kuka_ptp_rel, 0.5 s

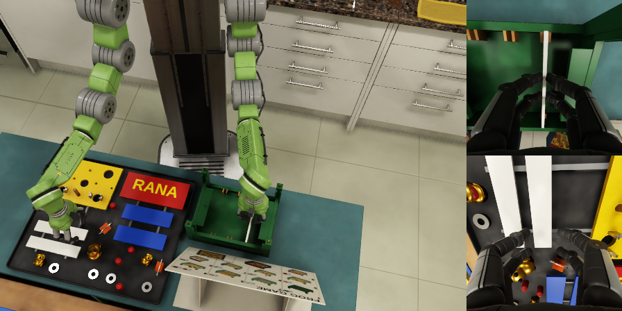R joints 21 9 44 40 144 112 -43, 547 -372 53, 2 0 -100, -97 24 -2, 42, tips 18 -29 146, 18 29 146, -18 29 146, -18 -29 146. L joints 2 -6 54 48 139 120 33, 517 214 56, -2 0 -100, 25 97 0, 0, tips 18 8 146, 18 -8 146, -18 -8 146, -18 7 146. Torso joints 759. Base. Camera 1058 139 1363, -51 1 -86, 3 100 0

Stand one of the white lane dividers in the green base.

R: PTP_REL {A1 0.41, A2 3.81, A3 -3.19, A4 -2.99, A5 0.63, A6 -1.54, A7 0.42}
L: PTP_REL {A1 -0.09, A2 0.22, A3 -0.14, A4 -0.16, A5 0.00, A6 -0.06, A7 0.12}
